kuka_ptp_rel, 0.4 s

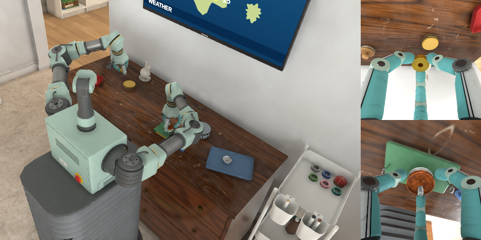R joints 84 4 -82 70 -138 117 -56, 554 27 65, 0 0 -100, -15 -99 0, 53, tips 0 -34 147, 30 17 147, -31 17 147. L joints 105 60 -87 95 -137 115 124, 559 419 226, 34 14 -93, -61 79 -10, 24, tips 0 19 147, 18 -10 146, -17 -11 147. Torso joints 249. Base. Camera -470 -768 1216, 62 44 -65, 66 -74 12

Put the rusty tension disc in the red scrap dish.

R: GRIP(40.7)
R: SET_thumb({thumb_x 0.0, thumb_y 4.9, thumb_z -0.3})
R: SET_index({index_x -5.2, index_y -2.2, index_z 0.0})
R: SET_middle({middle_x 4.1, middle_y -1.6, middle_z -0.3})
L: GRIP(8.5)
